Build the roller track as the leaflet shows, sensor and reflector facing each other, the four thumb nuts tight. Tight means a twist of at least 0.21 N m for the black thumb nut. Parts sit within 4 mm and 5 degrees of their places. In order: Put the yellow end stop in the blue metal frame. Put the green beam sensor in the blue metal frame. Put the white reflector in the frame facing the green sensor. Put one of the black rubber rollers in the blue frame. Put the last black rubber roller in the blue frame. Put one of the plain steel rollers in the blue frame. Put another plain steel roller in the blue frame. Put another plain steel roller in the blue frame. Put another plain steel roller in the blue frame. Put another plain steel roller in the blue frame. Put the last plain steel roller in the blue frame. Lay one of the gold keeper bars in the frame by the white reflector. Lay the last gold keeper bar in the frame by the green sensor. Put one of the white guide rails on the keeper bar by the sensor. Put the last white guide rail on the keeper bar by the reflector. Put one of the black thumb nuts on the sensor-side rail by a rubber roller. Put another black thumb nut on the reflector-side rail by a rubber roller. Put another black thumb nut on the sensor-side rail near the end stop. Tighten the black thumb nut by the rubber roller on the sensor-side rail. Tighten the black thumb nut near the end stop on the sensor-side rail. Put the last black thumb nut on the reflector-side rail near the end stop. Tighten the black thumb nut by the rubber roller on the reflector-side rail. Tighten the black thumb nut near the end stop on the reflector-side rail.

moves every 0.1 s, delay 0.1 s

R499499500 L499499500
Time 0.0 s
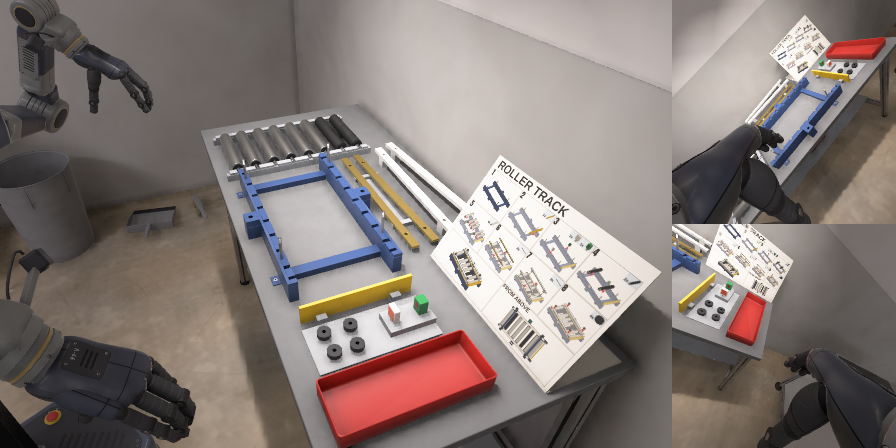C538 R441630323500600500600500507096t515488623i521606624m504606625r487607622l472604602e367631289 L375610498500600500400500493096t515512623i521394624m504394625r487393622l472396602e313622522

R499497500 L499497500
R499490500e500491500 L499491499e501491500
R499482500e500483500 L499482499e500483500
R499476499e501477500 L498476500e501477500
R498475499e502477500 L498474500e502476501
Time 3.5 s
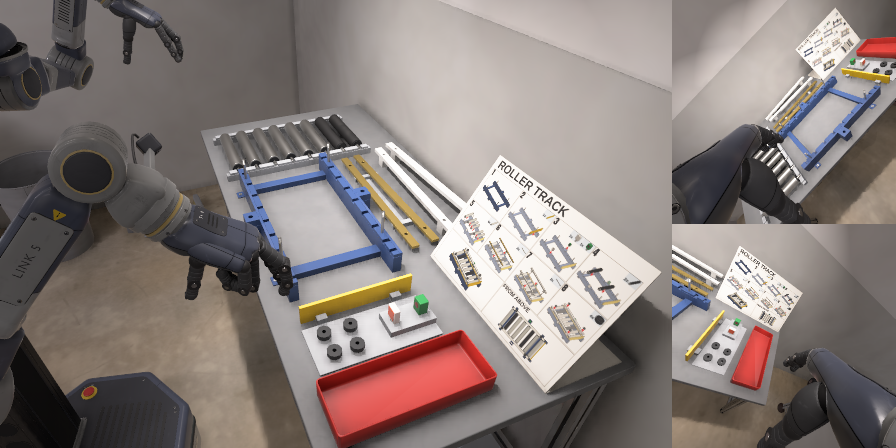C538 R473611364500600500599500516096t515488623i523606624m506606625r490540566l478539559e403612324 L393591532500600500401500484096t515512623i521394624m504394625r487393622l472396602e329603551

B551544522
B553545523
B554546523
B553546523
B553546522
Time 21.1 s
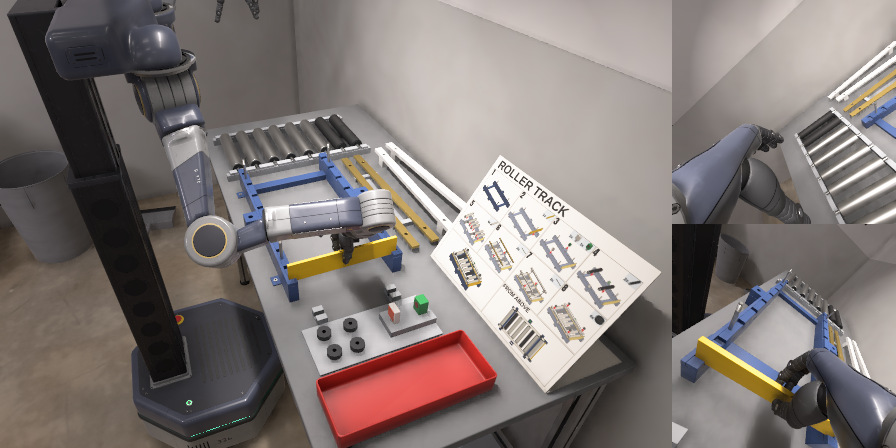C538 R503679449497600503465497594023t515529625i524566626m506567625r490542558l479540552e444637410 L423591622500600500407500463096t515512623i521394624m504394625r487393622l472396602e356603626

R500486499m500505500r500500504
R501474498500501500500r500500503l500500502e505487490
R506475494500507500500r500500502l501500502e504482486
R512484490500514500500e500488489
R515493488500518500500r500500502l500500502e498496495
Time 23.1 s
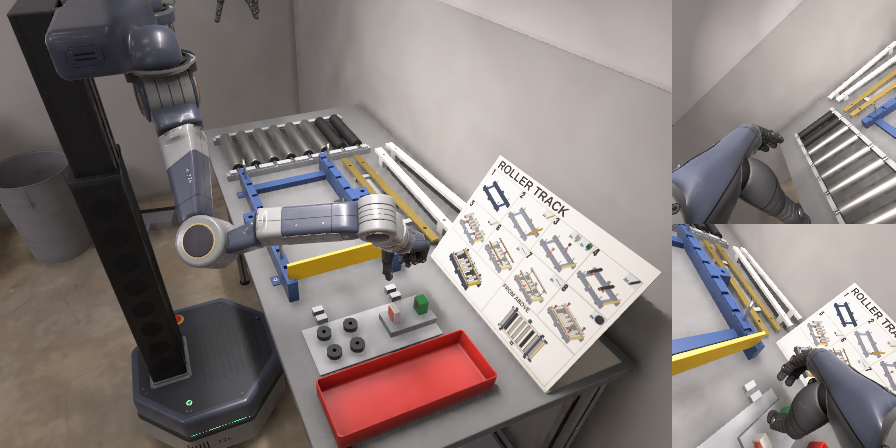C538 R533671428499600502570499571042t515518625i524576626m506576625r490540566l479539560e443635407 L423591622500600500407500463096t515512623i521394624m504394625r487393622l472396602e356603626

R516500488499518499500
R515500488499518500500
R513501489499516500500
R512502490499514499500e503498500
R509510493499510499500e501500501
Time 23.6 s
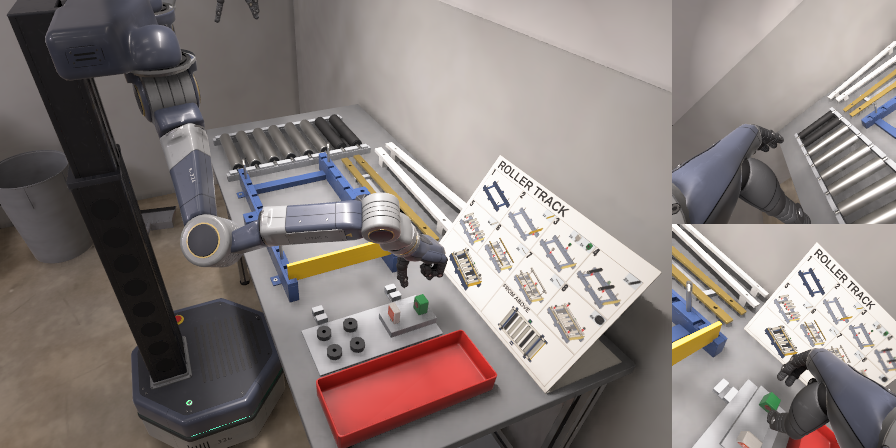C538 R541671423499600501588500548042t515518625i524576626m506576625r490540566l479539560e444635408 L423591622500600500407500463096t515512623i521394624m504394625r487393622l472396602e356603626

R505517496500506500500
R501514498500503500500
hold
hold
hold
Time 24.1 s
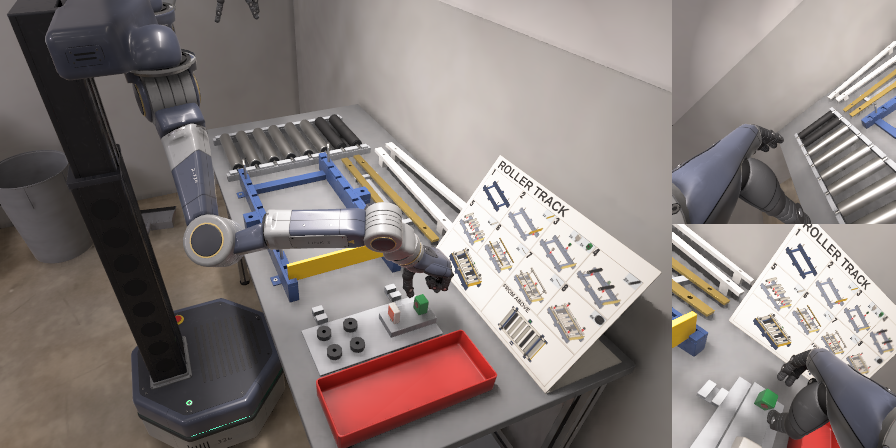C538 R544677420500600500593500538042t515518625i524576626m506576625r490540566l479539560e445635409 L423591622500600500407500463096t515512623i521394624m504394625r487393622l472396602e356603626

hold
hold
R500508501t500506500i499494500m500495500
R500516501500501500500
R500519501t500505500i500494500m500495500
R500518500t500505500i500494500m500495500
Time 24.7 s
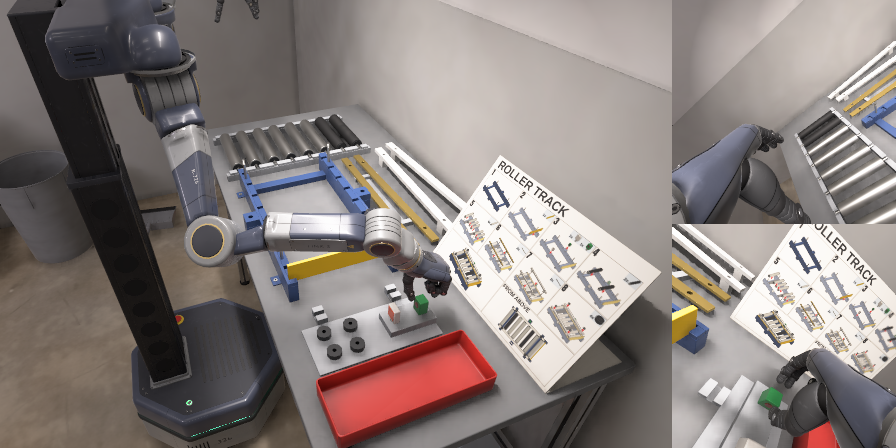C538 R544683421500600500593500537031t515524625i524570626m506571625r490540566l479539560e444637411 L423591622500600500407500463096t515512623i521394624m504394625r487393622l472396602e356603626

R499516500t500505500i500494500m500495500
R499512500t500505500i500494500m500495500
R499506499t500505500i500494500m500494500
Rt500505500i500493500m500495500
Rt500501499i500497499m500499499
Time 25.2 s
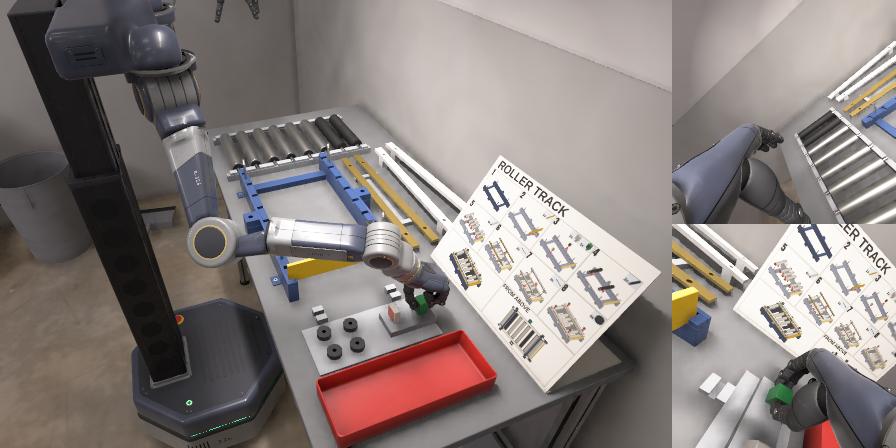C538 R545688421500600500593500537019t515529625i524563626m506564626r490540566l479539560e444639412 L423591622500600500407500463096t515512623i521394624m504394625r487393622l472396602e356603626

R499500500t500510497i499495498m500497498r500500499l500500499
Rt501519494i498492497m500493497r500500497l501500497
Rt502524492i498489496m500490496
R499497500r500500497l501501497
R499485500t503522493i498488496m499490496r500500497l501500497
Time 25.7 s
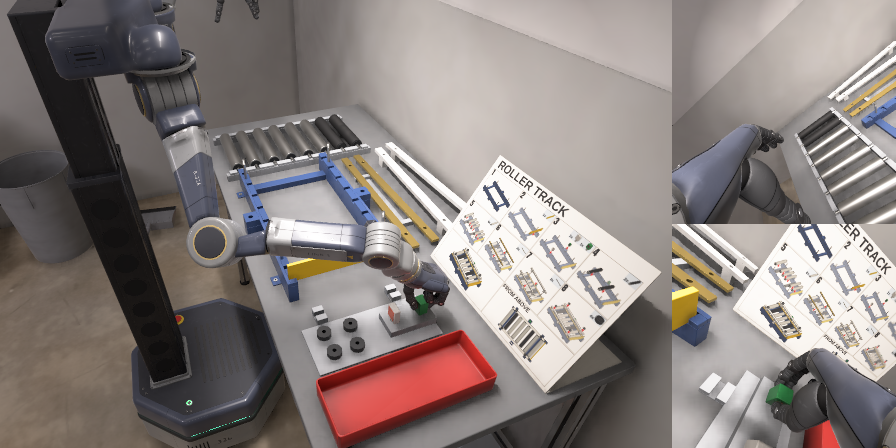C538 R544688421500600500593500537017t514531624i524561626m507563625r490540563l479539556e444639412 L423591622500600500407500463096t515512623i521394624m504394625r487393622l472396602e356603626

R499471500r500500497l500500498
R498459504r500500497l500500498e501488489
R497453510e502486488
R495453519r500501497l500501498e504489491
R492457528e505492494
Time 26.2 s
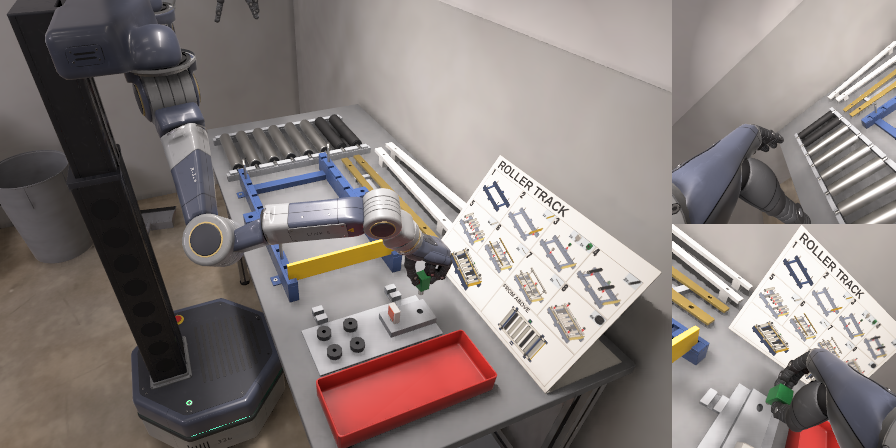C538 R543667425500600500593500537016t515531624i523562626m506563625r491540559l479540553e445634407 L423591622500600500407500463096t515512623i521394624m504394625r487393622l472396602e356603626

R490464536e505494497
R489471541r499501499l500501499e507496500
R488478545e508499504
R488483548e510500506
R488488549t504522493r500501499l500501499e512501508
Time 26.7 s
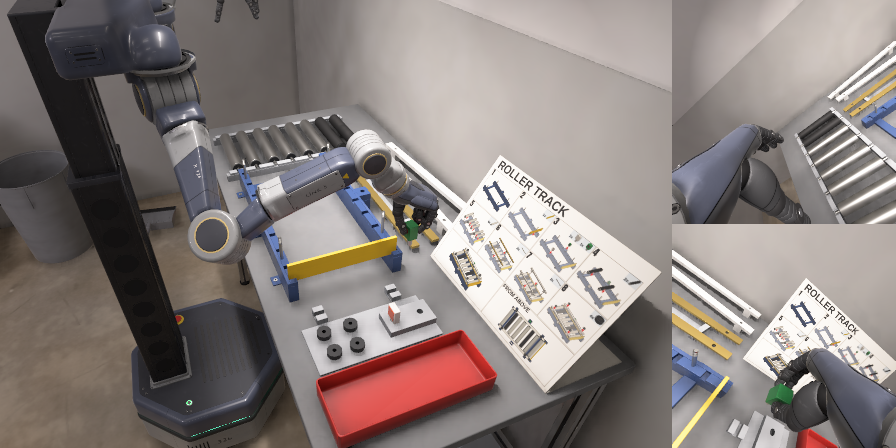C538 R537652448500600500593500537016t515531624i523562626m506563625r490541557l478541552e449632408 L423591622500600500407500463096t515512623i521394624m504394625r487393622l472396602e356603626

R487491549e514502509
R487494550e515502511
R487496550e517502514
R487498550e519502516
R487500550e520501517
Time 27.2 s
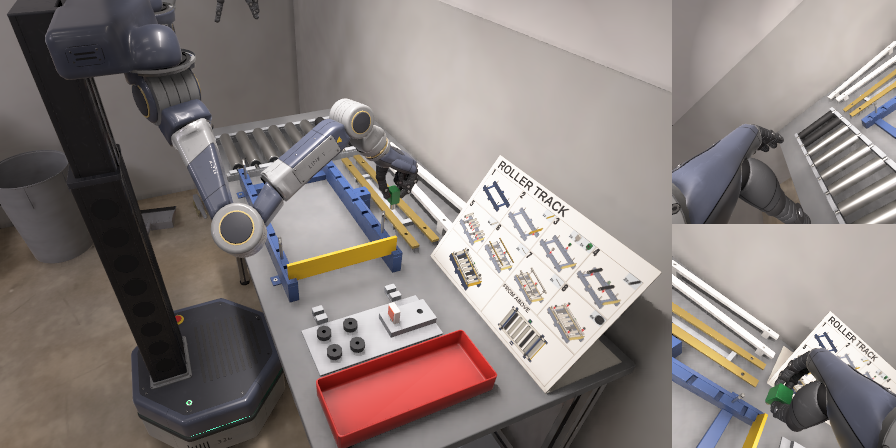C538 R530650475500600500593500537016t516531625i523562626m506563625r490542556l478542551e457633415 L423591622500600500407500463096t515512623i521394624m504394625r487393622l472396602e356603626

R487502550e521500520
R487503550e521500523
R486505550e520501525
R486507549e520501527
R487511548e518502529
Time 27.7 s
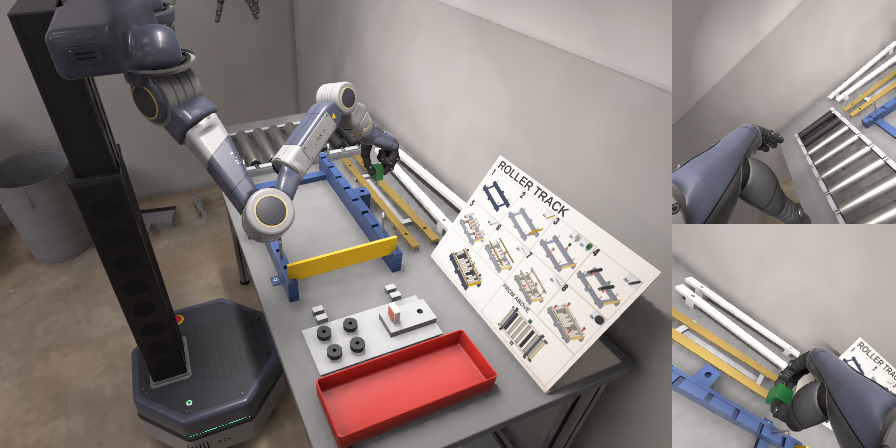C538 R523652503500600500593500537016t516531625i523562626m506563625r490542556l478542551e468634428 L423591622500600500407500463096t515512623i521394624m504394625r487393622l472396602e356603626

R488514546e514502530
R489519542e509504527
R491524535e504506523
R493527524e499509516
R495528515e495510509
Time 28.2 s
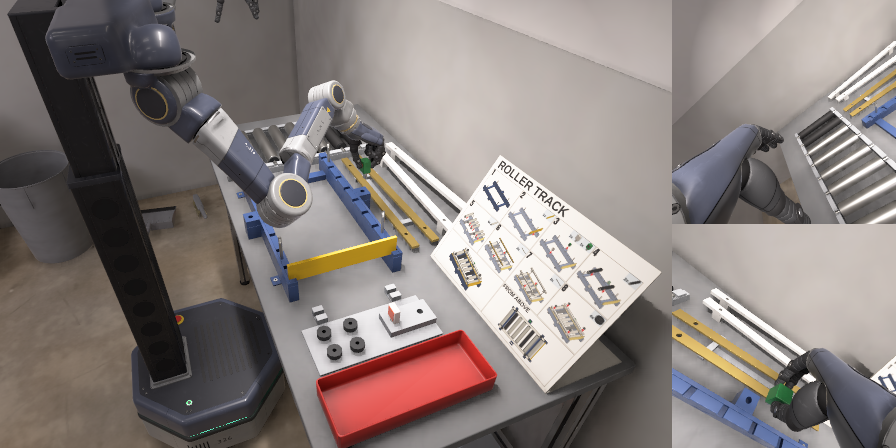C538 R517664524500600500593500537016t516531625i523562626m506563625r490542556l478542551e472636441 L423591622500600500407500463096t515512623i521394624m504394625r487393622l472396602e356603626

R497525507e493509504
R498520501
R499511499
Rt502522492r500501500
hold
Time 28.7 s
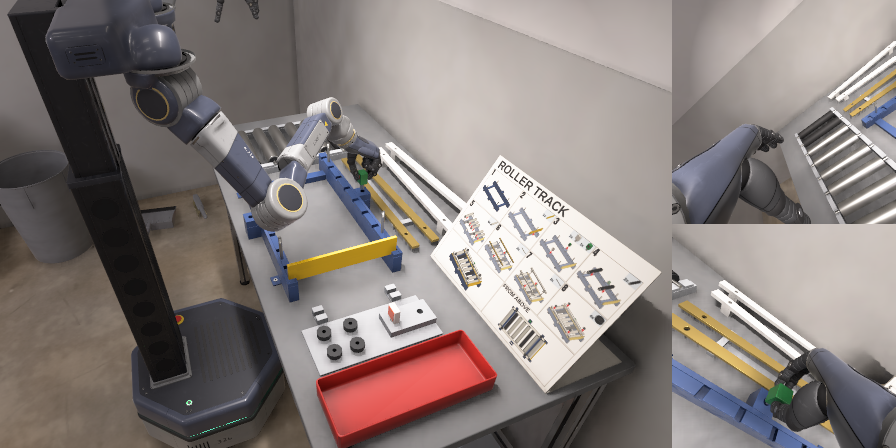C538 R517673526500600500593500537016t516531625i523562626m506563625r490542556l478542551e469639442 L423591622500600500407500463096t515512623i521394624m504394625r487393622l472396602e356603626

R500499498
hold
R500500498501502500500
R501501498501503501500
R501502497501503501500
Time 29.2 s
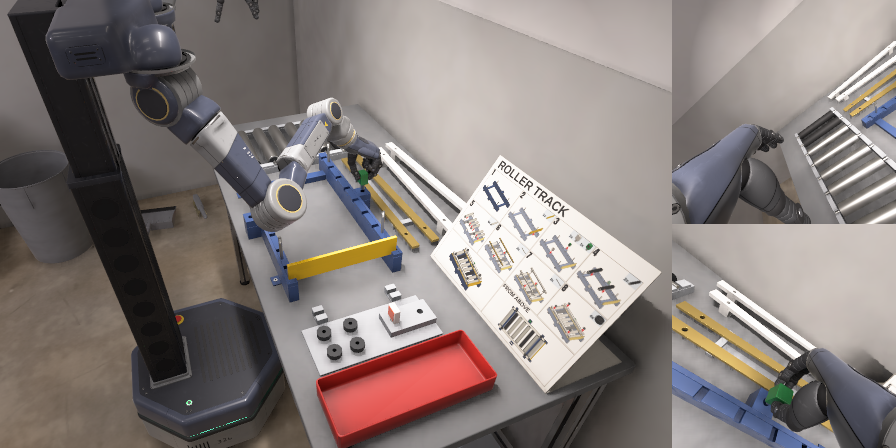C538 R517673526500600501594500535016t515531624i523562626m506563625r490543556l478542551e469640442 L423591622500600500407500463096t515512623i521394624m504394625r487393622l472396602e356603626

R500503498
R499505498
R499505499
R500504499
R500504499
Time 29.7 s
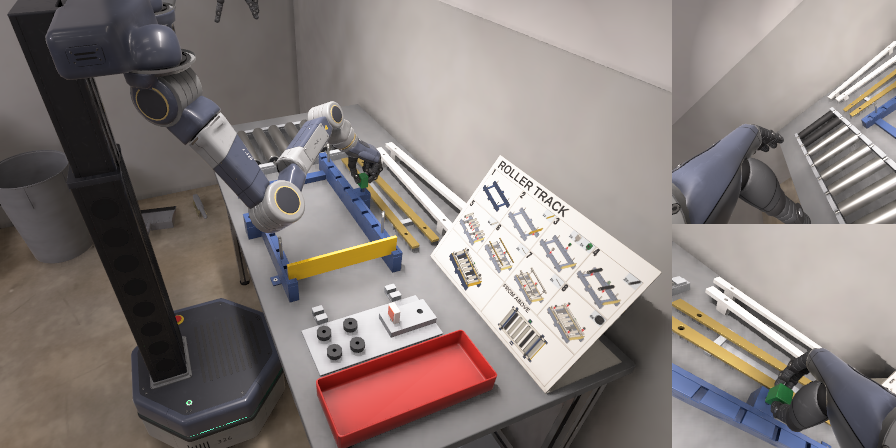C538 R517675526499600501594501534016t515531624i523562626m506563625r490543556l478542551e468641442 L423591622500600500407500463096t515512623i521394624m504394625r487393622l472396602e356603626

R499505499
R499505498
R500505498
R500505499
R499505499
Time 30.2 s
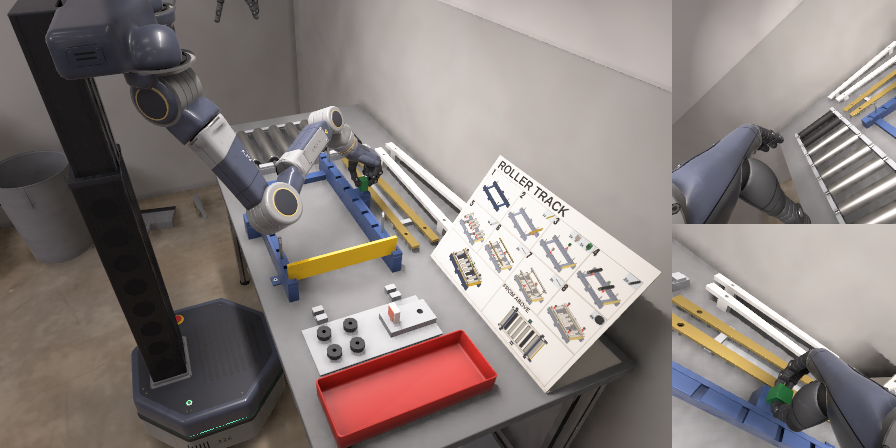C538 R517678526499600501594501534016t515531624i523562626m506563625r490543556l478542551e467642442 L423591622500600500407500463096t515512623i521394624m504394625r487393622l472396602e356603626

R499504499
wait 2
Rt501516495i499491497m500493498
Rt500506499i500497499m500498499
Rt500499500i500501500m500501500
Rt500498500i500502500m500502500
Rt500497500i499503500m500503500
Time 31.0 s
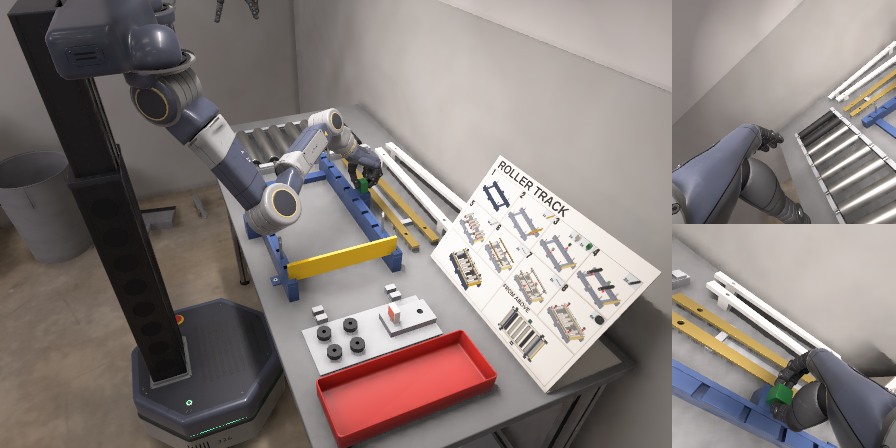C538 R517679526499600501594500534019t515529625i524563626m506564625r490543556l478542551e466642442 L423591622500600500407500463096t515512623i521394624m504394625r487393622l472396602e356603626

Rt500496500i499504500m500504500
Rt500493500i500509500m500507500r500498503l500498504
Ri500507500r500497504l500499503
Rr500498506l501498505
Rt500499500l500500503
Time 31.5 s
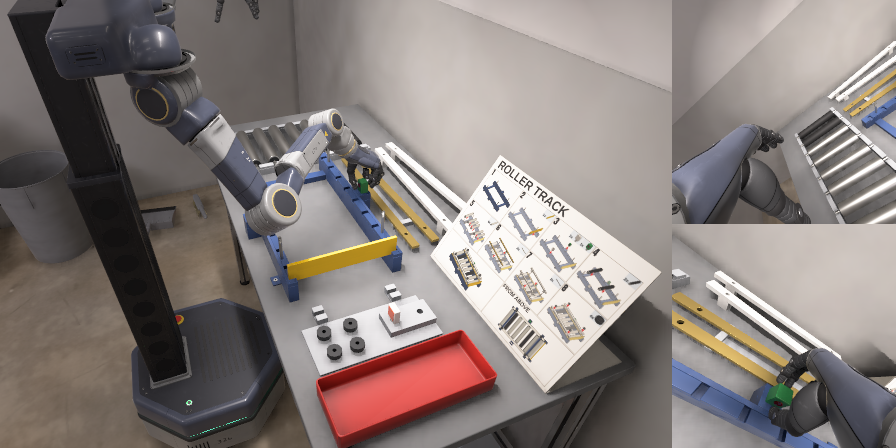C538 R517679526499600501594501534035t515521625i523572626m506572625r490540560l478541554e466642442 L423591622500600500407500463096t515512623i521394624m504394625r487393622l472396602e356603626

R500496499l500500503
R500484499r500500502l500500502
R500470496r500500502e512489498
R501464483r500500502l500500501e509488489
R503465468r500500502l500500501e501491479
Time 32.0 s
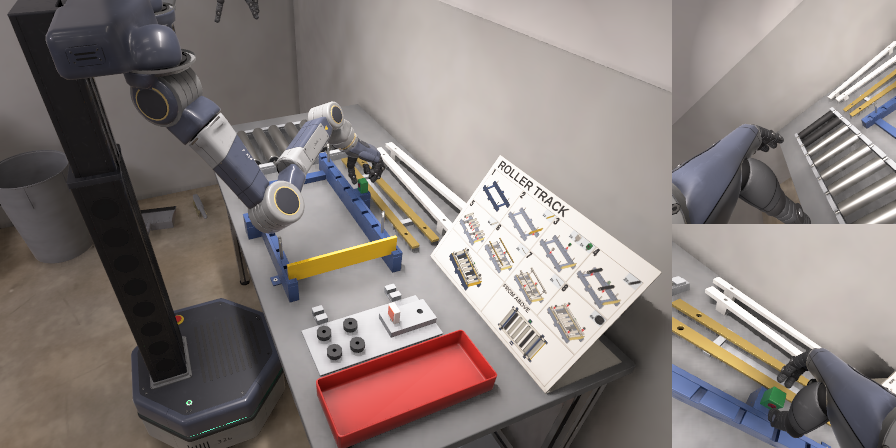C538 R517671524499600501594500534036t515521625i523573626m506572625r490540564l478540558e469639440 L423591622500600500407500463096t515512623i521394624m504394625r487393622l472396602e356603626

R504475455e490496472
R504486447l501499501e481500467
R504494444l501499501e474503467
R504497445e472503470
R504499445e471502473
